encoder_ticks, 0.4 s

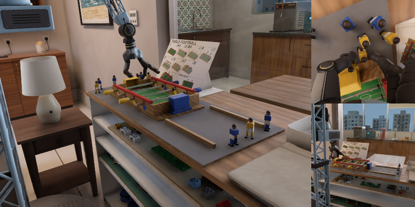R joints -44 63 -19 101 41 15 15, 675 301 68, 13 -5 -99, 94 -32 14, 34, tips 0 -30 176, 30 123 158, 0 27 178, -30 123 159. Torso joints 731. Base. Camera 53 -1098 420, 44 84 -32, 88 -48 -6
1545,2769,1830,3196,2514,2222,2224,34,0,-30,176,30,123,158,0,27,178,-30,123,159,731,0,0,2048

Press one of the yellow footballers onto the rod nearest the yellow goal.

1546,2769,1831,3197,2514,2220,2223,31,0,-28,176,30,125,156,0,25,178,-30,125,157,731,0,0,2048
